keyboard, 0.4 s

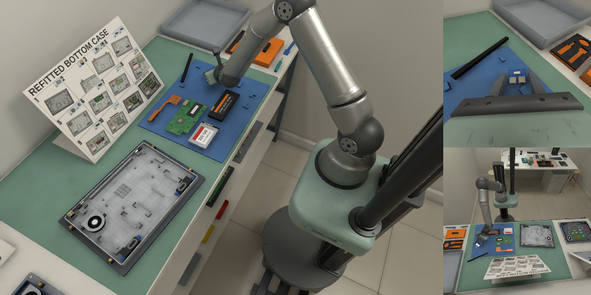R -29 865 998, -29 55 78, 88 -17 45, 48. Base. Camera 891, 1 82 58, 100 -1 0

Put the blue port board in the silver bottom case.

> x25
